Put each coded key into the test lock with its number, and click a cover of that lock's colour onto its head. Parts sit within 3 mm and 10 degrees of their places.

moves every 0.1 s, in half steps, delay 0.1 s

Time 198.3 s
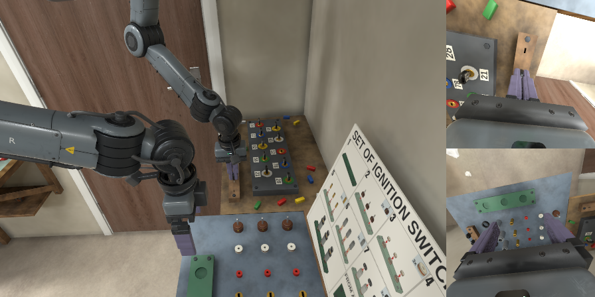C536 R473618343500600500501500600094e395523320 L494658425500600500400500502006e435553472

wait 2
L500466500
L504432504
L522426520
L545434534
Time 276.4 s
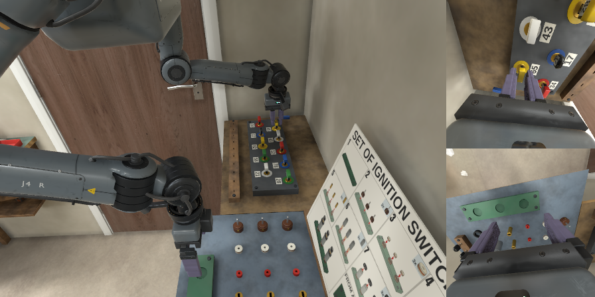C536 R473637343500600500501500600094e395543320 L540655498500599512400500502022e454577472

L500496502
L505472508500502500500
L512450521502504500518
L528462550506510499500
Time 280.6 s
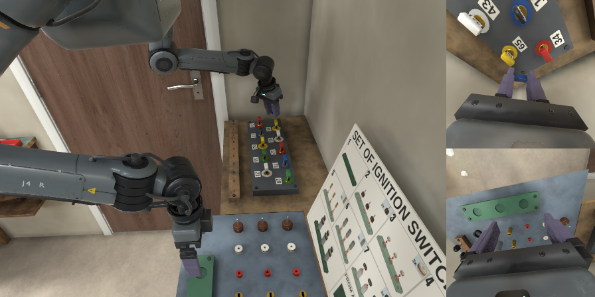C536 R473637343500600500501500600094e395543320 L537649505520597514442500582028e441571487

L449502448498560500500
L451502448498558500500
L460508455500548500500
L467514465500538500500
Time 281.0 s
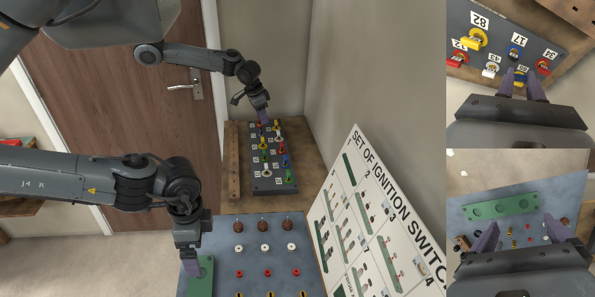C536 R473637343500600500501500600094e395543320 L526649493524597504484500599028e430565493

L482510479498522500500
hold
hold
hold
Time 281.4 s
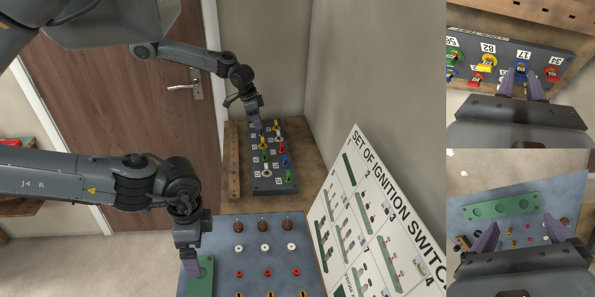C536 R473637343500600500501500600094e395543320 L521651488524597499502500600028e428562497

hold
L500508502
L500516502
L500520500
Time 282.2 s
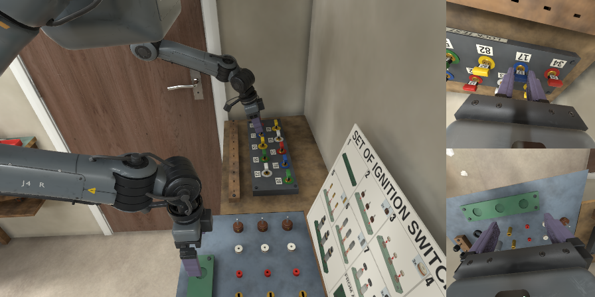C536 R473638343500600500501500600094e395542320 L522655489525597499503500600028e429563497

L498516500
L498502498
L498486498
L500484500
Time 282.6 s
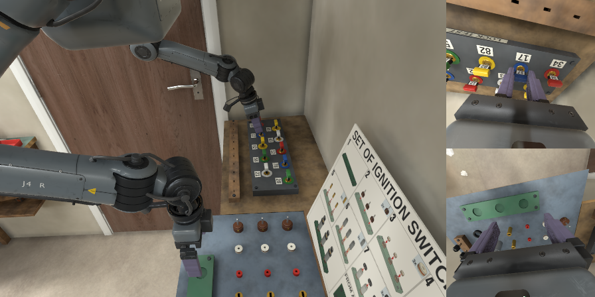C536 R473638343500600500501500600094e395543320 L521654488525597500502500600028e429563497

hold
hold
hold
hold
L500508500
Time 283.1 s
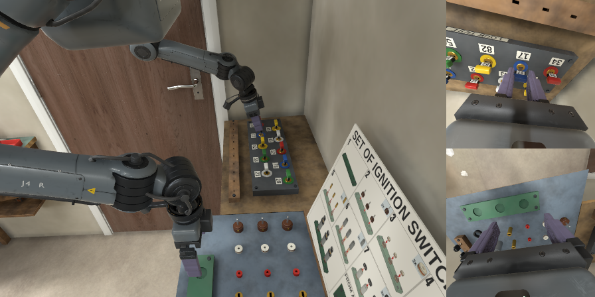C536 R473637343500600500501500600094e395543320 L521653488524597500502500600028e428563497

L500516500500500500511
hold
hold
hold
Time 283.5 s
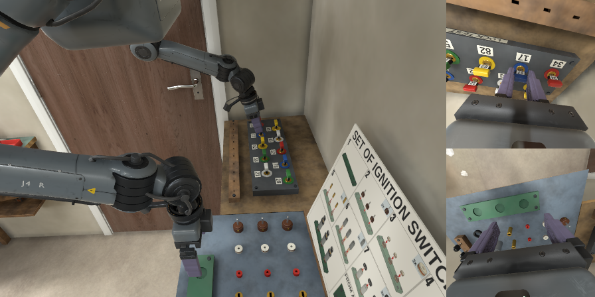C536 R473637343500600500501500600094e395543320 L521655488524597500502500600028e429563497

hold
hold
L500496500
L500472500e493494507
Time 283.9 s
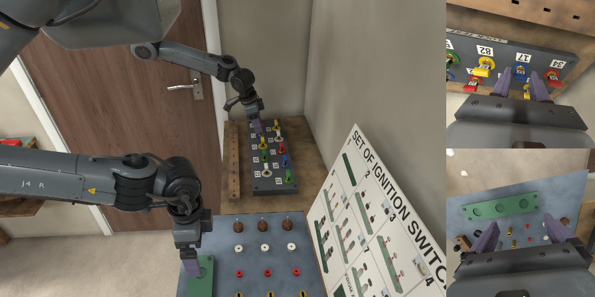C536 R473637343500600500501500600094e395543320 L521655488524597500502500600039e429563497

L502444498
L511434483499500508500
L519440466499500514540
L523460462499500514540
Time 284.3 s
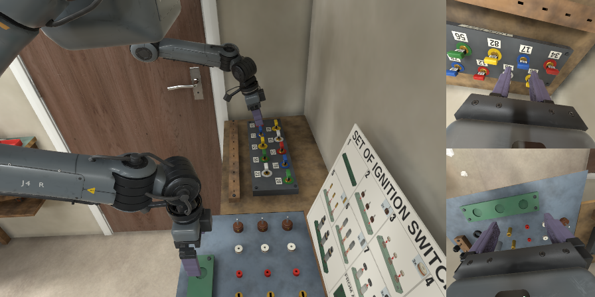C536 R473638343500600500501500600094e395543320 L523643486521598499502500600039e429563496

L517482468501500514540
L516492473501500514540
L520492472501500512540e567536418
L521492470501500512500e569534368
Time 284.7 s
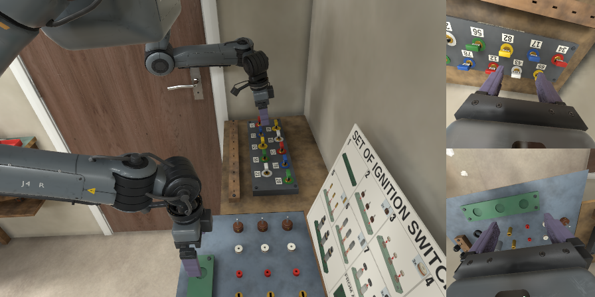C536 R473637343500600500501500600094e395543319 L527638479510599500502500600080e444574479

L519494464499500514500e576522333
L518494456499500516500e572506355
L513494471501500512500e543498422
L503498490501500506500e516498475
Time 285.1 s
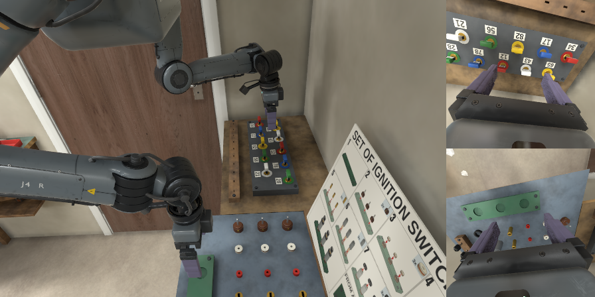C536 R473637342500600500501500600094e395543319 L531636472502600500502500600094e456577454

Le502498496
hold
hold
hold
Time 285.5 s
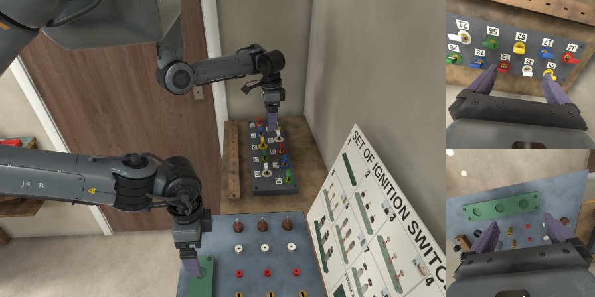C536 R473637343500600500501500600094e395543320 L531636471500600500502500600094e457576451

hold
hold
hold
hold
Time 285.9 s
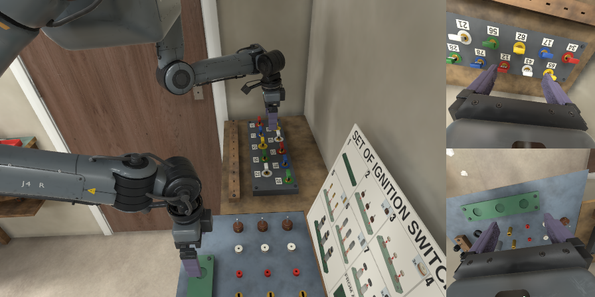C536 R473637343500600500501500600094e395543320 L531636471500600500502500600094e457576451

hold
hold
hold
hold
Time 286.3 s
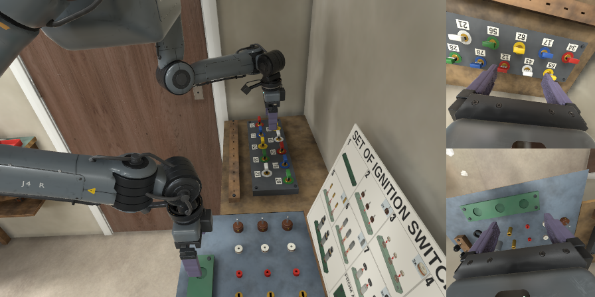C536 R473637343500600500501500600094e395543320 L531636471500600500502500600094e457576451

done
